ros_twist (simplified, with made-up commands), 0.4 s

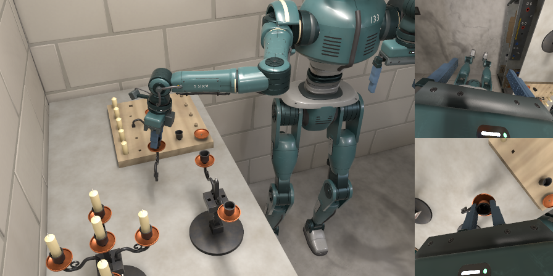R 315 -642 1052, -3 -17 -99, -94 33 -3, 28. L 417 -4 1257, 0 0 -100, 0 -100 0, 110. Base. Camera 1214 -563 1780, -77 7 -63, 10 99 -2

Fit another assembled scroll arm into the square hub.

right_twist: {linear: {x: 0.263, y: 0.043, z: 0.089}, angular: {x: -0.02, y: 0.03, z: 1.93}}
right_gripper: {position: 0.000}
left_twist: {linear: {x: 0.000, y: 0.000, z: 0.000}, angular: {x: 0.00, y: 0.00, z: 0.00}}
left_gripper: {position: 0.110}
cmd_vel: {linear: {x: 0.000, y: 0.000}, angular: {z: 0.000}}
